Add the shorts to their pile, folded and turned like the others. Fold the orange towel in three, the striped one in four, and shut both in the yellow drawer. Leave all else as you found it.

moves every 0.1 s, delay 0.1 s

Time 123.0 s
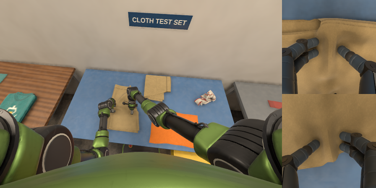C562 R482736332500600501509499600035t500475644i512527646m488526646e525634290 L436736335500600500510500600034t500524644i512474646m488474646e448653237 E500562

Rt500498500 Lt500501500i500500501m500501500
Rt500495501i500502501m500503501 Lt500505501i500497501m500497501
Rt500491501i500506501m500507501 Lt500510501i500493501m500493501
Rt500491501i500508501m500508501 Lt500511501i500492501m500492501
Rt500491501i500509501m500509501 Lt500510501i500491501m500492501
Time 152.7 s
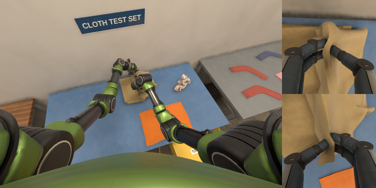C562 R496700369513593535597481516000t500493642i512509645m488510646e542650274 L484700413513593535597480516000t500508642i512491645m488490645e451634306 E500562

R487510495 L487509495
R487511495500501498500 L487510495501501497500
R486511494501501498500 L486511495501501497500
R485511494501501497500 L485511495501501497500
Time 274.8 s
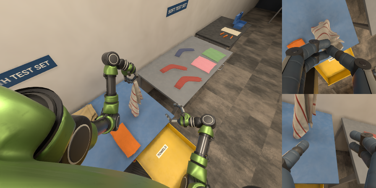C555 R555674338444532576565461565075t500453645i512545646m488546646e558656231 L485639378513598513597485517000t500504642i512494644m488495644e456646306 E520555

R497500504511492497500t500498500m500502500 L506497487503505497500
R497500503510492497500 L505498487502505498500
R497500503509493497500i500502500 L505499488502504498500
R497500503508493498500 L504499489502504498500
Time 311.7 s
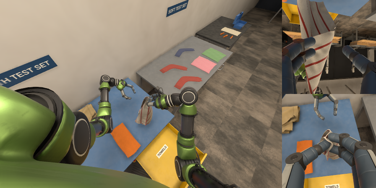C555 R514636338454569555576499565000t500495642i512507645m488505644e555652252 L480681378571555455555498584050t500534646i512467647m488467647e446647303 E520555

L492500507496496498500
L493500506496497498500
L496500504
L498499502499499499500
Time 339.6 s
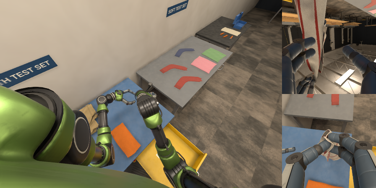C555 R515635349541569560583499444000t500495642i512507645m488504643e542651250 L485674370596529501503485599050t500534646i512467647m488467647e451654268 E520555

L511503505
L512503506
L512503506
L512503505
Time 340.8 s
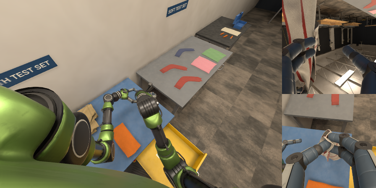C555 R515635349541569560583499444000t500495642i512507645m488504643e542651250 L494677375596529501503485599050t500534646i512467647m488467647e451654272 E520555

L501499499
hold
hold
hold
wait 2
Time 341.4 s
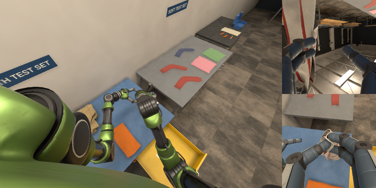C555 R515635349541569560583499444000t500495642i512507645m488504643e542651250 L494677375596529501503485599050t500534646i512467647m488467647e451654272 E520555

hold
hold
hold
hold
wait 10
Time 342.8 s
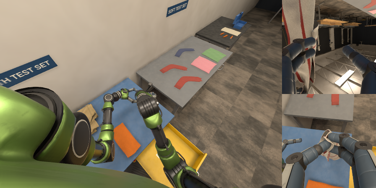C555 R515635349541569560583499444000t500495642i512507645m488504643e542651250 L494677375596529501503485599050t500534646i512467647m488467647e451654272 E520555

hold
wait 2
L501499498500501501500t500498499i500501500m500501500
L502499497499502501500t500493498i500505499m500505499
L504499496499503502500t500495499i500503500m500503500
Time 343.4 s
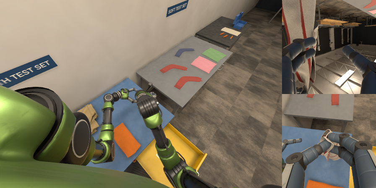C555 R515635349541569560583499444000t500495642i512507645m488504643e542651250 L494677375596530501504486599049t500533646i512468647m488468647e451654272 E520555

L504500495498504502500t500488497i500510498m500510498
L505500495498505502500t500498500i500502500m500502500
L505500494499506502500t500490498i500509498m500509498
L506501494499506502500t500500501i500501500m500501500
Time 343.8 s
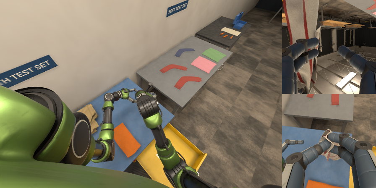C555 R515635349541569560583499444000t500495642i512507645m488504643e542651250 L495678374595531496509488599033t500525644i512474646m488474646e451654273 E520555

L507501494499507502500t500494499i500506499m500506499
L508501493499507502500t500501501i500500501m500500501
L508501493499507502500t500502502
L508502492499507502500t500499501i500500501m500500501
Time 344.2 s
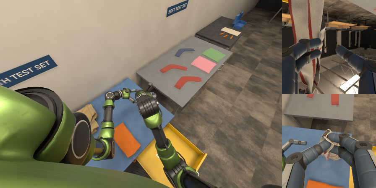C555 R515635349541569560583499444000t500495642i512507645m488504643e542651250 L497678372594533488516489598026t500521644i512478645m488478645e451654276 E520555

L508502492499507502500t500501501
L509503492499508502500t500495499i500504500m500504500
L509503492498507502500t500502501i500500501m500500501
L510503492499506501500
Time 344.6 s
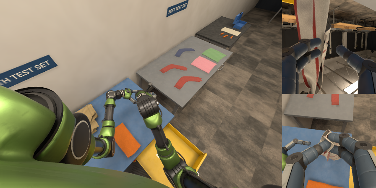C555 R515635349541569560583499444000t500495642i512507645m488504643e542651250 L500679370592535480525491597024t500520645i512479646m488479646e451653278 E520555

L510503493499504501500t500503501
L511503493
L511503494
L512504495
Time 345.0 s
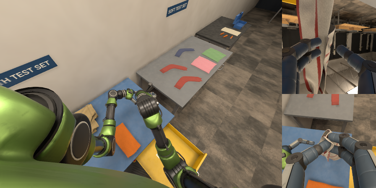C555 R515635349541569560583499444000t500495642i512507645m488504643e542651250 L503681368590536476529492595028t500523646i512478647m488478647e451653278 E520555

L512504496499500500500
L511504497
L510503497
hold
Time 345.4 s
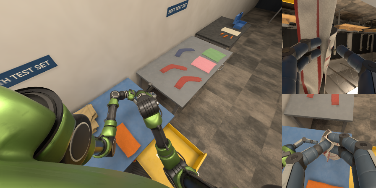C555 R515635349541569560583499444000t500495642i512507645m488504643e542651250 L507682367590535475529493595028t500523646i512478647m488478647e452653278 E520555

hold
hold
hold
hold
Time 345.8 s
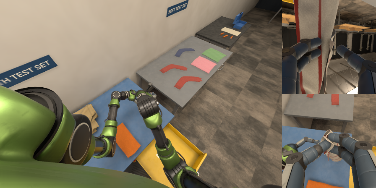C555 R515635349541569560583499444000t500495642i512507645m488504643e542651250 L508682367590535475529493595028t500523646i512478647m488478647e452653278 E520555

hold
hold
hold
hold
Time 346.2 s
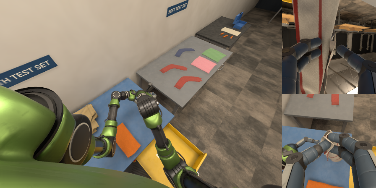C555 R515635349541569560583499444000t500495642i512507645m488504643e542651250 L508682367590535475529493595028t500523646i512478647m488478647e452653278 E520555

hold
hold
hold
hold
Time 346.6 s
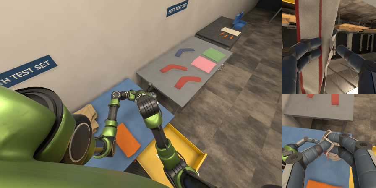C555 R515635349541569560583499444000t500495642i512507645m488504643e542651250 L508682367590535475529493595028t500523646i512478647m488478647e452653278 E520555

hold
hold
hold
hold
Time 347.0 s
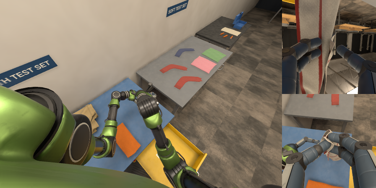C555 R515635349541569560583499444000t500495642i512507645m488504643e542651250 L508682367590535475529493595028t500523646i512478647m488478647e452653278 E520555

hold
hold
hold
hold
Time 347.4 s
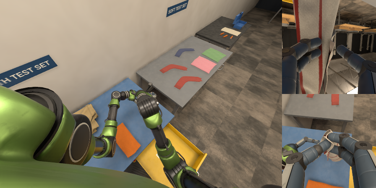C555 R515635349541569560583499444000t500495642i512507645m488504643e542651250 L508682367590535475529493595028t500523646i512478647m488478647e452653278 E520555

hold
hold
hold
hold
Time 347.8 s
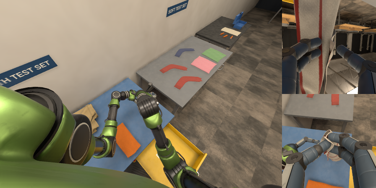C555 R515635349541569560583499444000t500495642i512507645m488504643e542651250 L508682367590535475529493595028t500523646i512478647m488478647e452653278 E520555

hold
hold
hold
hold
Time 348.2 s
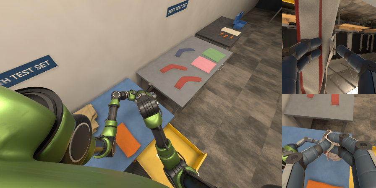C555 R515635349541569560583499444000t500495642i512507645m488504643e542651250 L508682367590535475529493595028t500523646i512478647m488478647e452653278 E520555

hold
hold
hold
hold
hold
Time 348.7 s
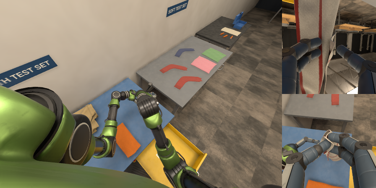C555 R515635349541569560583499444000t500495642i512507645m488504643e542651250 L508682367590535475529493595028t500523646i512478647m488478647e452653278 E520555

hold
hold
hold
hold
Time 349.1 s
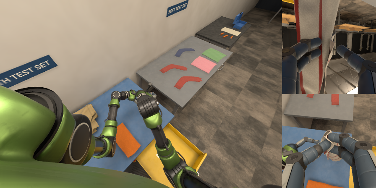C555 R515635349541569560583499444000t500495642i512507645m488504643e542651250 L508682367590535475529493595028t500523646i512478647m488478647e452653278 E520555

hold
hold
hold
hold
hold
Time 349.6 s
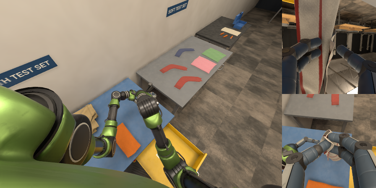C555 R515635349541569560583499444000t500495642i512507645m488504643e542651250 L508682367590535475529493595028t500523646i512478647m488478647e452653278 E520555

hold
hold
hold
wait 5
L501500499499500499500t500499500i500501500m500501500
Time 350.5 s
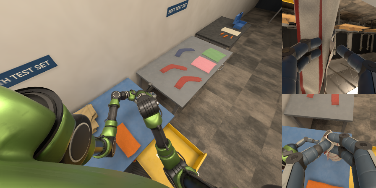C555 R515635349541569560583499444000t500495642i512507645m488504643e542651250 L508682367590535475529493595028t500523646i512478647m488478647e452653278 E520555

L502501499498500497500
L502501500497500495500t500495499i500504499m500504499
L502501500496500493500t500499500i500501500m500501500
L502501500496499492500t500494498i500505498m500505498
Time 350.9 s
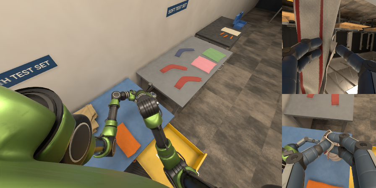C555 R515635349541569560583499444000t500495642i512507645m488504643e542651250 L508683367591532474529494596024t500521645i512480647m488480647e452653279 E520555

L503502500496499492500t500499500i500502500m500502500
L503502500495499492500t500495499i500504499m500504499
L503502500495500492500t500490497i500508498m500508498
L503502500495500492500t500481492i500514495m500514495
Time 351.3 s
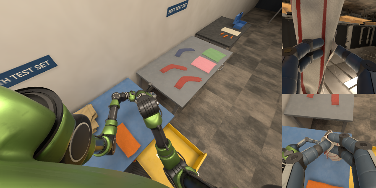C555 R515635349541569560583499444000t500495642i512507645m488504643e542651250 L509683367594522474528497596017t500517645i512483646m488483646e452653281 E520555

L503502500496500492500t500482492i500514495m500515495
L503502500496500493500t500490496i500509497m500509497
L502501500497500494500t500499501i500503500m500503500
L502500500498500496500t500502502i500500501m500500501
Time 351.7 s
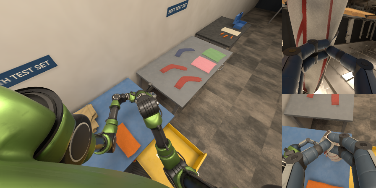C555 R515635349541569560583499444000t500495642i512507645m488504643e542651250 L510684368595512473528499596000t500504640i512492643m488493643e452652283 E520555

L501500499t500503502i500499501m500499501
Lt500504502i500498501m500498501
Lt500503502i500498501m500498501
Lt500503502
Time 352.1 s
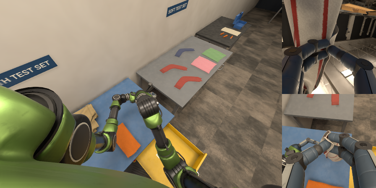C555 R515635349541569560583499444000t500495642i512507645m488504643e542651250 L510684368596509473528500596000t500508642i512491644m488491644e452652284 E520555

Lt500503503i500499502m500499502
Lt500494498i500504499m500505499
Lt500482491i500514494m500514494
Lt500477486i500518491m500519491
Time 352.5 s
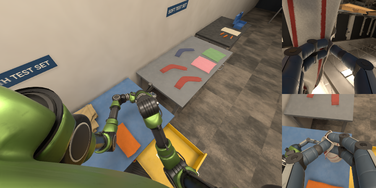C555 R515635349541569560583499444000t500495642i512507645m488504643e542651250 L510684368596509473528500596000t500507644i512492645m488492645e452652284 E520555

Lt500480488i500517492
Lt500479487i500517491m500517491
Li500517491m500517491
hold
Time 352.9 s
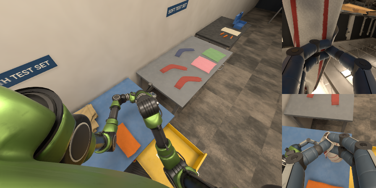C555 R515635349541569560583499444000t500495642i512507645m488504643e542651250 L510684368596509473528500596000t500503642i512495644m488495644e452652284 E520555

Li500518491
hold
hold
Lt500479487
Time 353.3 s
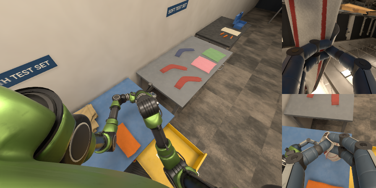C555 R515635349541569560583499444000t500495642i512507645m488504643e542651250 L510684368596509473528500596000t500503642i512495644m488496644e452652284 E520555

hold
hold
hold
hold
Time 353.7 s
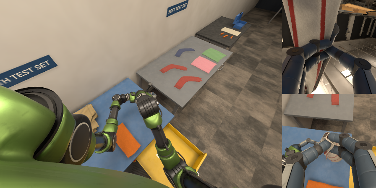C555 R515635349541569560583499444000t500495642i512507645m488504643e542651250 L510684368596509473528500596000t500503642i512495644m488496644e452652284 E520555

hold
R500500497500499500500 L498499499501500501500
R500500496500497500500 L496499500501501502500
R500501494500496500500 L494499501502502503500
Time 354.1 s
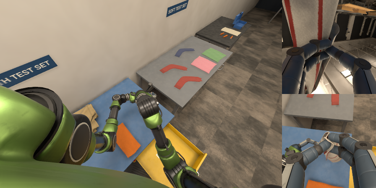C555 R514635349541569560583498445000t500495642i512507645m488504643e542651249 L509684368596510473528500596000t500503642i512495644m488496644e451652284 E520555

R500501494500495500500 L493498501502502503500
R500502493500494500500 L492498501502502503500
R499502493500493500500 L491498501502502504500
R499501492500493501500 L490498501502503504500
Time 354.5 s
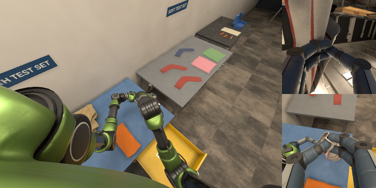C555 R514635348537569562586498450000t500495642i512507645m488504643e544651247 L507684369595513471530499596000t500503642i512495644m488496644e451652285 E520555

R499501492500492501500 L490497502503503504500
R500502492499492500500 L489497502503503504500
R500502492499492500500 L489497502503503505500
R500502492500491500500 L488497502503503505500m500517491
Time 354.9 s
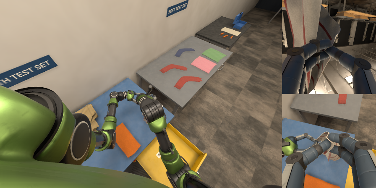C555 R513636346531570564591498458000t500495641i512508645m488504643e546652245 L503684369593518468533497594000t500503642i512495644m488496644e450652287 E520555

R499502491500491500500 L488496501503503505500
R499502490500491500500 L487495501503503505500
R499502490499491500500 L487494501503504506500
R500502490499490500500 L486494502504504506500
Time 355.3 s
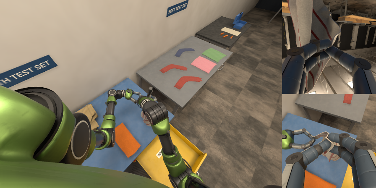C555 R513637343525570567594498467000t500495641i512508645m488504643e548653241 L499683370591525466536496593000t500503642i512495644m488496644e450651289 E520555

R500503491499490500500 L486494502504504506500
R499503491500489500500 L486494502504504506500
R499503490500489500500 L486493501503504506500
R499503490499489500500 L486492501503504506500
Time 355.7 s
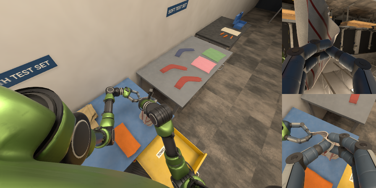C555 R512638341517570569598498478000t500495641i512508645m488504643e550653238 L494681371587532463540495591000t500503642i512495644m488496644e449651291 E520555

R499503489499489500500 L486491500503504506500
R499503490499489500500 L486490500504504506500
R499503489499489501500 L486489500504504506500
R499503489499489501500 L486489500504504507500
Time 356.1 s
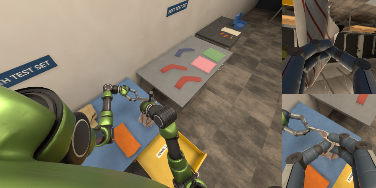C555 R511639338508571570600498490000t500495641i512508645m488504643e552654236 L489679372583539461544495589000t500503642i512495644m488496644e448650293 E520555

R499503489499489500500 L486489500504504507500
R499503490500489500500 L486489499504504507500
R499503490500489500500 L486488499504505506500
R499503490500488500500 L486487498504505506500
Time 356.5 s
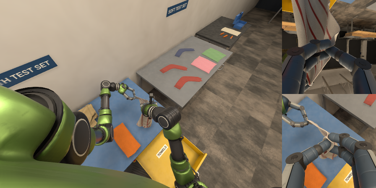C555 R511640335499572570600498503000t500495641i512508645m488504643e553654233 L485676372578547459549494587000t500503642i512495644m488496644e447650294 E520555

R499503489499488500500 L486486498504505506500
R499503490499488500500 L486486498504504507500
R499503490499489500500 L487486497504504507500
R499503490499489500500 L487485497504504507500
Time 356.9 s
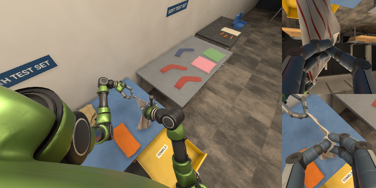C555 R510642332490572569599498516000t500496641i512508645m488504643e554654232 L480672372573554458553494584000t500503642i512496644m488496644e446649296 E520555

R499503489499489500500 L488485497504504506500
R499502489500489501500 L488485496503504506500
R499502490500489500500 L489485496503504506500
R499503490500489500500 L489484495503504506500
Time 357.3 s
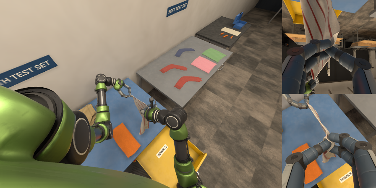C555 R509643329482572566596499528000t500496641i512508645m488504643e555654230 L475667371567561457557495582000t500503642i512496644m488496644e445649297 E520555

R499503491499489500500 L489484495504504506500
R499503491499489500500 L489484495504504506500
R499503491499489500500 L490484494504504506500
R499502491499490500500 L491484494503504506500
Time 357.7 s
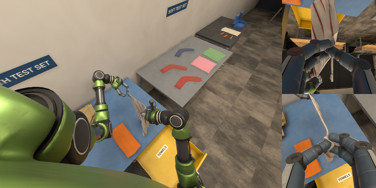C555 R508644327473573563592499540000t500496641i512508645m488504643e555654230 L471663370560567457561495579000t500503642i512496644m488496644e445648298 E520555

R499502491499490500500 L492484494503504506500
R499502491499490500500 L492485493503504506500
R499502491500491500500 L492485493503504505500
R500502491500491500500 L493485493503504505500
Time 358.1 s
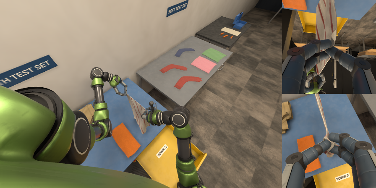C555 R508645324467574559586499550000t500496641i512508645m488504643e555654231 L468658368554573457565497576000t500503642i512496643m488496644e444648299 E520555

R499503491500491500500 L493485493503503505500
R499503492499491500500 L494485493503503505500
R499502493499492500500 L495486493502503504500
R500501493499493500500 L495486494503503504500
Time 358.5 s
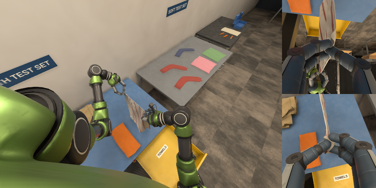C555 R507646322461574555581499559000t500496641i512508645m488504643e555654231 L466654366548577458568498574000t500503642i512496643m488496644e444647300 E520555

R500501493500493500500 L496487493503503503500
R500502493500493500500 L496488493505502502500
R500502493500493500500 L496489492506501500500
R500502494500494500500 L496489493506501499500
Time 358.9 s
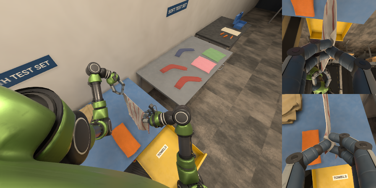C555 R507647320457574551576500565000t500496641i512508645m488504643e555654232 L464650365545580460570497572000t500503642i512496644m488496644e444647300 E520555

R500501494499495500500 L497490494506501499500
L498493496
R500500497500498500500 L499496497
hold
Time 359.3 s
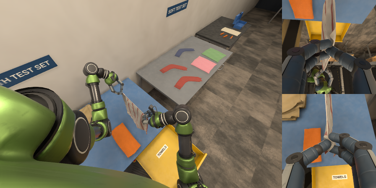C555 R506647319454574549573500569000t500496641i512508646m488504643e555654233 L463647363545582465570492571000t500503642i512496644m488496644e443648299 E520555

hold
R501499498
hold
hold
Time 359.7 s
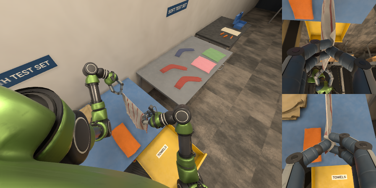C555 R506647319454574548572500569000t500496641i512508646m488504643e555654233 L463647363545582465570492571000t500503642i512496644m488496644e443648299 E520555

hold
hold
hold
hold
